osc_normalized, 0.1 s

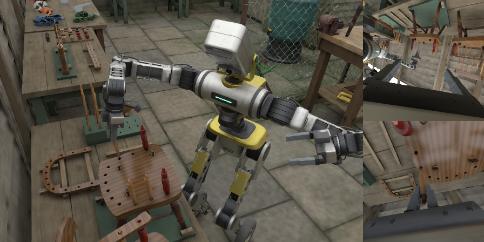R 477 -269 373, 14 -8 -99, 52 86 0, 15. L 254 328 474, 38 -86 -34, 91 41 0, 110. Base. Camera 1049 451 1089, -67 -47 -58, -59 81 3

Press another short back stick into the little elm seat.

[-0.004, -0.002, -0.017, 0.000, 0.000, 0.000, 1.00, 0.000, 0.000, 0.000, 0.000, 0.000, 0.000, -1.00, 0.000, 0.000, 0.000]
